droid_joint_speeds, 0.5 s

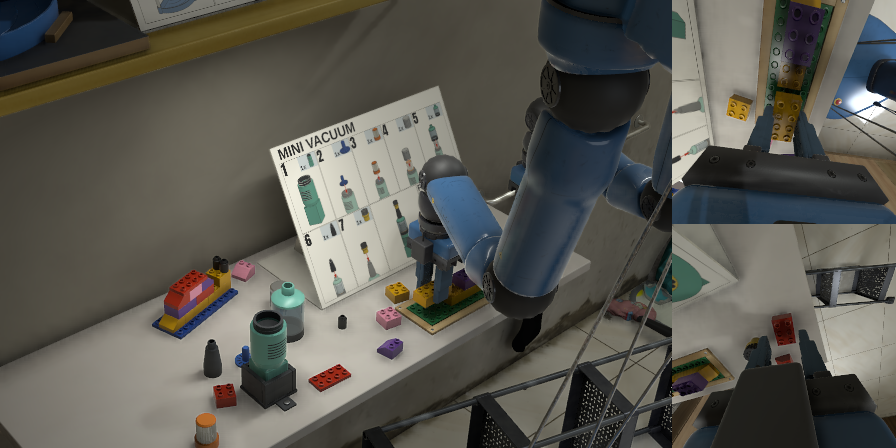R joints 25 -5 102 0 -97 -2, 376 -352 55, 0 0 -100, -39 -92 0, 41. L joints -39 11 83 0 -94 117, 408 -53 52, 0 0 -100, -98 21 0, 30. Torso joints 717. Base. Camera -319 1255 1132, 49 -68 -54, -80 -60 3

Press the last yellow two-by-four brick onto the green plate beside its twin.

[0.00, 0.01, -0.10, 0.00, 0.09, 0.00, 0.56, 0.00, 0.00, -0.04, 0.00, 0.04, 0.00, 0.80, 0.000, 0.000, 0.000, 0.000]
